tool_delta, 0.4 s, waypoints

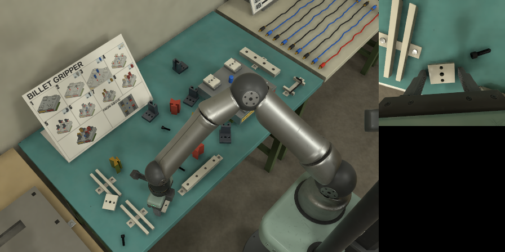R -93 1239 527, 0 100 0, 33 1 94, 66. Base. Camera 1251, 0 82 57, 100 0 0

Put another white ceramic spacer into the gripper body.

R500501495500500500475 B500500500
